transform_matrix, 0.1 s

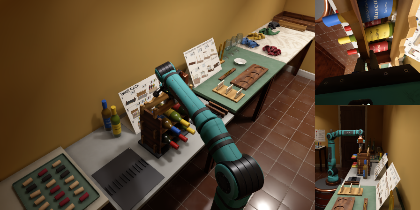R 585 -244 332, 3 -34 -94, 100 8 0, 14. Base. Camera -64 462 1085, 57 -52 -64, -66 -75 1
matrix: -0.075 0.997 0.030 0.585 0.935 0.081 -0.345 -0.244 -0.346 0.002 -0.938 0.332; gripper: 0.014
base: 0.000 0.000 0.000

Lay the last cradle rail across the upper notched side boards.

matrix: -0.075 0.997 0.030 0.585 0.935 0.081 -0.345 -0.245 -0.346 0.002 -0.938 0.314; gripper: 0.000
